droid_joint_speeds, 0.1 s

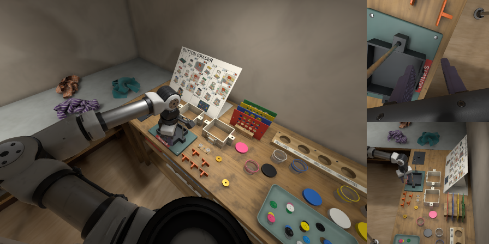R joints -82 98 89 126 84 86 48, 607 126 86, 1 1 -100, -100 3 0, 42. Torso joints 602. Base. Head 10 47. Camera 248 13 593, 67 11 -73, 17 -99 0

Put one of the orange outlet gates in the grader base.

[-0.04, 0.09, 0.01, 0.36, -0.04, -0.13, -1.89, 0.61, 0.000, 0.000, 0.000, 0.00, 0.00, 0.00]
